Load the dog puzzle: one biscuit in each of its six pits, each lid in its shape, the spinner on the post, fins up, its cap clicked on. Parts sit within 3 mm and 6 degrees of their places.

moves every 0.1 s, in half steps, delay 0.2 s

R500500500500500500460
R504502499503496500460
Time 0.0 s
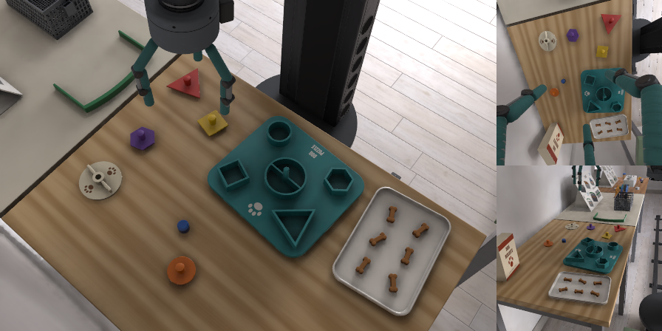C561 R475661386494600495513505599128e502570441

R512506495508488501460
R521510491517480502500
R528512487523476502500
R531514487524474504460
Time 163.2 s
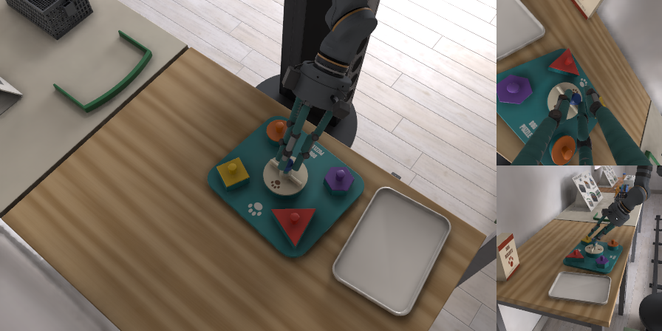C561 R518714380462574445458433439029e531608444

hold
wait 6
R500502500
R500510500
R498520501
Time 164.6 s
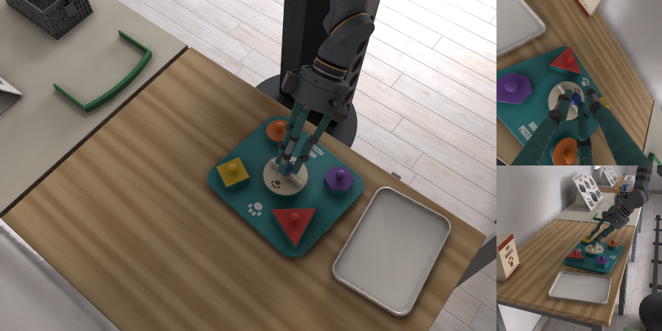C561 R518718380463574444458433439029e532611444

R499514498
R499516498
R499516498
hold
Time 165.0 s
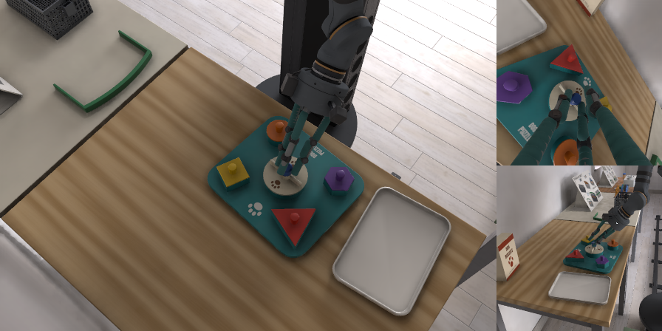C561 R518720380463573443459432439029e532613444

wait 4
R500508500
R500500500
R500498500
R500496500
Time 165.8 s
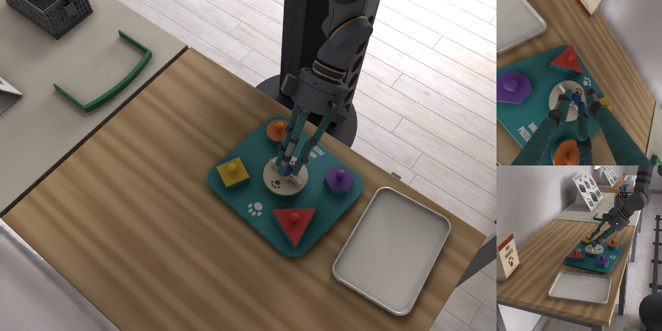C561 R518720380463573443459432439029e532613444

hold
hold
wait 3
R500498500500500500513
hold
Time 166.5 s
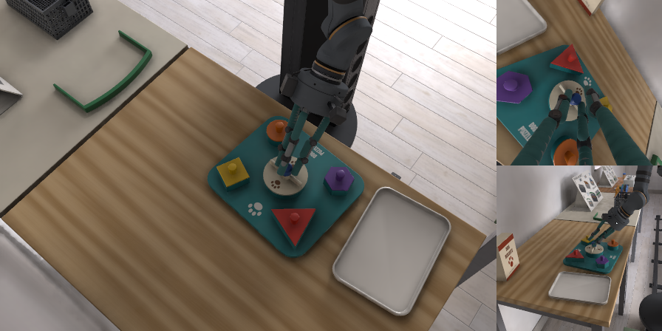C561 R518720380463574444458433439029e532612444

hold
R500498503
R502482506
R506460511500502500540
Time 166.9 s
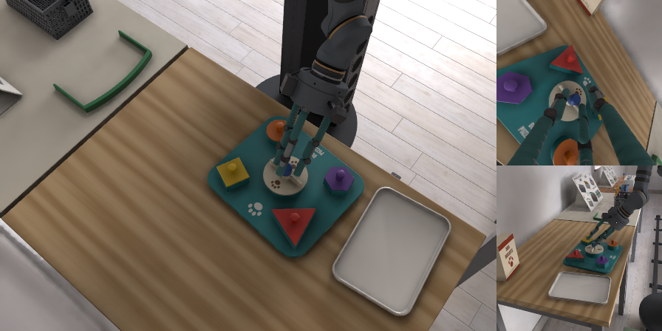C561 R518719380463574444458433439043e532612444

R511438517500502500540
R515426521501500502540
R515422524501500502540
R515428524501500502540
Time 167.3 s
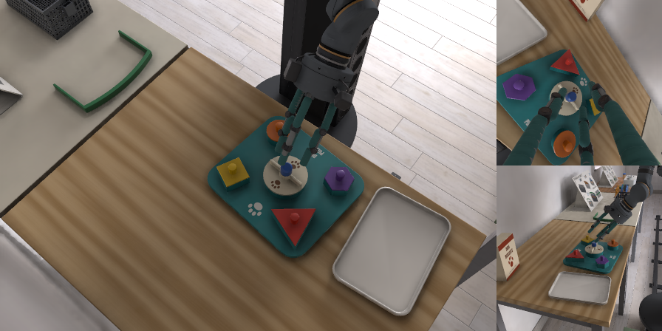C561 R520709383463574444458433439057e531604447

R511444520501502502540
R507462512500502500540
R502482506500502500540
R501494502
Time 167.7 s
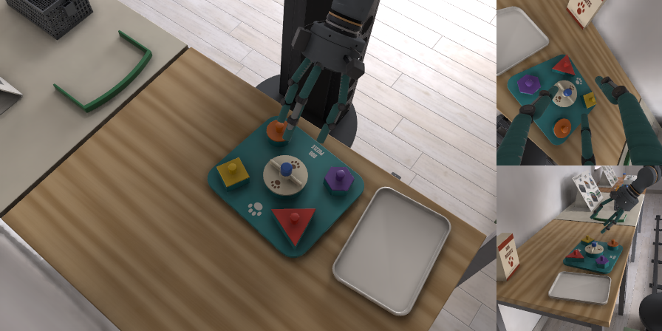C561 R523695387463574444458433439093e531591453

hold
hold
hold
hold
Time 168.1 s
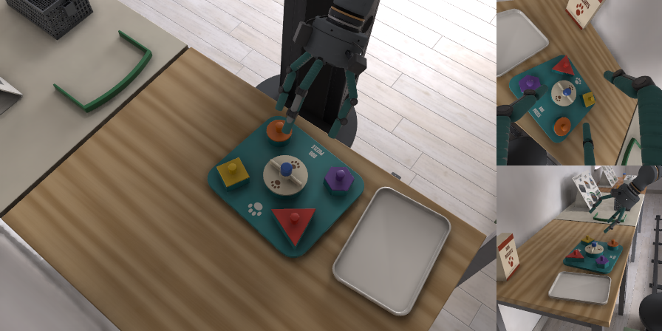C561 R523693388463574444458433439128e530590454

hold
hold
hold
hold
